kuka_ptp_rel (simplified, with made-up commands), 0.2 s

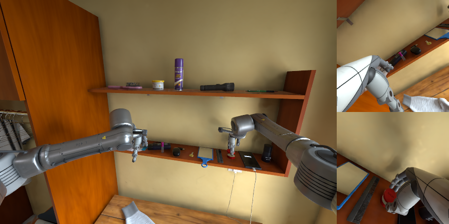R joints 91 26 -72 21 -106 57 -155, 917 -151 47, 5 -1 -100, 99 -13 5, 41, tips 14 22 134, 26 79 135, 7 78 135, -11 44 68. L joints 64 70 -49 117 55 -81 65, 689 302 105, 9 1 -100, -99 -9 -9, 104, tips 9 11 133, 26 -112 135, 7 -112 135, -11 -43 72. Torso joints 889. Camera 149 25 457, 94 24 -26, 25 -97 0

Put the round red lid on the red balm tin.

R: PTP_REL {A1 -0.60, A2 0.12, A3 -0.22, A4 0.55, A5 -0.16, A6 -0.52, A7 0.48}
R: GRIP(37.2)
